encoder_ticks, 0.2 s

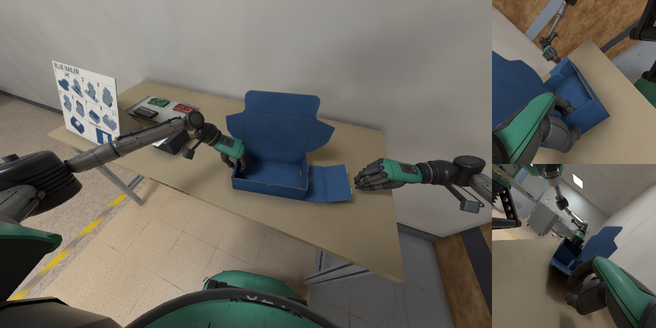R joints 38 57 -39 66 134 -84 -101, 463 -299 849, 2 51 -86, 5 86 51, 14, tips 15 32 124, 24 62 125, 6 61 125, -10 40 66, -21 39 60. L joints 60 49 -68 91 105 -59 -66, 478 116 841, 5 -11 -99, 2 99 -11, 8, tips 15 -37 121, 22 -60 124, 5 -59 123, -11 -42 56, -22 -42 51. Torso joints 262. Base. Head 10 45. Camera 121 14 1310, 62 12 -77, 17 -98 -2
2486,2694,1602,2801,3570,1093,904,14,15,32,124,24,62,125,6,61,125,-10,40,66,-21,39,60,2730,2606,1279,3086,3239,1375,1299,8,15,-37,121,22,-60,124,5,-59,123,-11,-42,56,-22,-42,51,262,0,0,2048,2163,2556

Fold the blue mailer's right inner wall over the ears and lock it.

2485,2642,1601,2710,3562,1063,842,15,15,32,124,24,62,125,6,62,126,-10,40,67,-21,39,60,2725,2588,1270,3052,3243,1363,1293,0,16,-45,118,22,-60,124,5,-60,123,-11,-42,59,-21,-42,52,261,0,0,2048,2163,2556
